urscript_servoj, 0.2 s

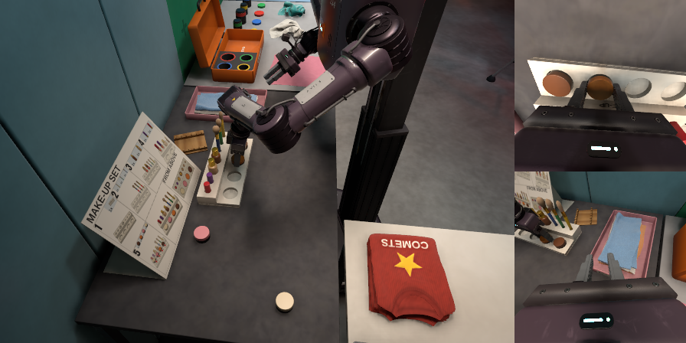R joints 28 85 -131 136 71 -13 -141, 258 -269 169, 81 14 -57, 17 -99 -1, 26. L joints 60 17 -98 85 -64 -33 137, 414 6 35, 14 -4 -99, 25 97 0, 47. Torso joints 833. Base. Camera 442 918 963, -7 -67 -74, -99 14 -3
servoj([0.4888, 1.4898, -2.2840, 2.3754, 1.2436, -0.2278, -2.4524]) # right
rq_move(194) # right
servoj([1.0460, 0.2880, -1.7067, 1.4758, -1.1154, -0.5784, 2.3979]) # left
rq_move(146) # left
set_torso([0.833])
set_base([0.000, 0.000, 0.0000])

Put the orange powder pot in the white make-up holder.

servoj([1.0456, 0.2874, -1.7070, 1.4740, -1.1150, -0.5773, 2.3967]) # left
rq_move(112) # left
set_base([0.000, 0.000, 0.0004])
